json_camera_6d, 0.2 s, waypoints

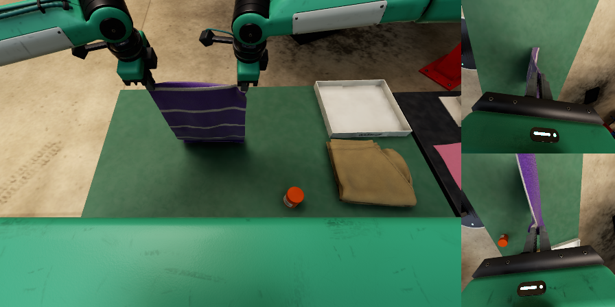R 37 -188 584, -1 28 96, -1 -96 28, 8. L -215 -186 573, 0 28 96, -3 -96 28, 6. Base. Head 0 60. Camera 1602, 0 -49 -87
{"right": {"position": [0.037, -0.188, 0.584], "rotation": [-1.000, 0.005, -0.013, -0.008, -0.960, 0.279], "gripper": 0.008}, "left": {"position": [-0.215, -0.186, 0.573], "rotation": [-1.000, 0.027, -0.009, -0.029, -0.959, 0.283], "gripper": 0.006}, "base": [0.000, 0.000, 0.000], "head": [0.000, 1.050]}

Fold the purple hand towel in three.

{"right": {"position": [0.039, -0.163, 0.579], "rotation": [-1.000, 0.009, -0.005, -0.010, -0.952, 0.305], "gripper": 0.005}, "left": {"position": [-0.216, -0.161, 0.566], "rotation": [-1.000, 0.028, -0.009, -0.029, -0.951, 0.309], "gripper": 0.007}, "base": [0.000, 0.000, 0.000], "head": [0.000, 1.050]}
